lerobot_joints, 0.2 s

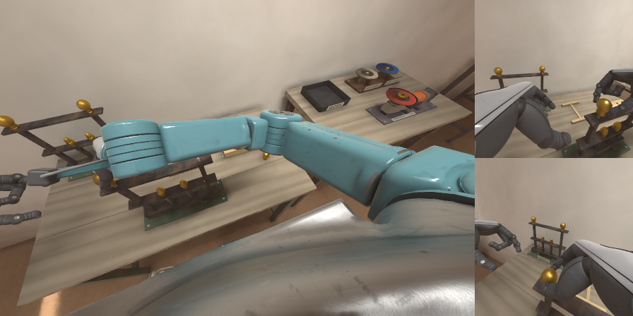R joints 68 -3 -74 110 27 -83 103, 378 201 312, -8 60 -80, 99 13 0, 16, tips 16 24 124, 15 66 126, 7 45 63. L joints 51 108 -66 124 148 -24 -11, 376 332 307, 0 -71 -70, -100 0 0, 37, tips 15 -11 124, 15 -83 126, 6 -44 74. Torso joints 330. Base. Head -21 57. Camera 126 -24 632, 51 -19 -84, -35 -94 0
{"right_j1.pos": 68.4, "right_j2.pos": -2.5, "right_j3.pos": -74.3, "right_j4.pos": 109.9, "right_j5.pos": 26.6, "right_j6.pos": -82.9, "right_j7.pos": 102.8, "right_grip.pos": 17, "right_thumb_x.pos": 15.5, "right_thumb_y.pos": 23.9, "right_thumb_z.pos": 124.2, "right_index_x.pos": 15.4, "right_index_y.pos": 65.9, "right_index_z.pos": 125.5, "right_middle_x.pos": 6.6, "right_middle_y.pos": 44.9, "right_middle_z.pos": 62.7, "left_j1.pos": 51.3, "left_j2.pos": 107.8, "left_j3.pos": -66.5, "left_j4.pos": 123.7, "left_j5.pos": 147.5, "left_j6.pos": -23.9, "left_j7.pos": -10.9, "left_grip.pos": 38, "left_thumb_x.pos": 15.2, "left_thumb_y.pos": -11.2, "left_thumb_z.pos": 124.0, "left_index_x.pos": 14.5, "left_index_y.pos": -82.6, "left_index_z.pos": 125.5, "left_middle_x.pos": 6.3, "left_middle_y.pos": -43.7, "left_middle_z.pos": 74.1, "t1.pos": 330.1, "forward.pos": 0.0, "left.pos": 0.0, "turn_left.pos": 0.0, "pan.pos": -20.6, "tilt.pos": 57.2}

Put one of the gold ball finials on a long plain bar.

{"right_j1.pos": 69.5, "right_j2.pos": -1.6, "right_j3.pos": -76.3, "right_j4.pos": 110.0, "right_j5.pos": 27.0, "right_j6.pos": -81.3, "right_j7.pos": 104.6, "right_grip.pos": 2, "right_thumb_x.pos": 16.4, "right_thumb_y.pos": 36.4, "right_thumb_z.pos": 121.6, "right_index_x.pos": 17.1, "right_index_y.pos": 53.6, "right_index_z.pos": 122.3, "right_middle_x.pos": 6.6, "right_middle_y.pos": 45.0, "right_middle_z.pos": 62.7, "left_j1.pos": 51.2, "left_j2.pos": 107.6, "left_j3.pos": -66.6, "left_j4.pos": 123.6, "left_j5.pos": 147.5, "left_j6.pos": -23.8, "left_j7.pos": -11.0, "left_grip.pos": 38, "left_thumb_x.pos": 14.5, "left_thumb_y.pos": -11.3, "left_thumb_z.pos": 124.0, "left_index_x.pos": 14.6, "left_index_y.pos": -82.5, "left_index_z.pos": 125.1, "left_middle_x.pos": 6.3, "left_middle_y.pos": -43.4, "left_middle_z.pos": 73.8, "t1.pos": 331.2, "forward.pos": -0.1, "left.pos": 0.1, "turn_left.pos": 0.0, "pan.pos": -20.5, "tilt.pos": 57.2}
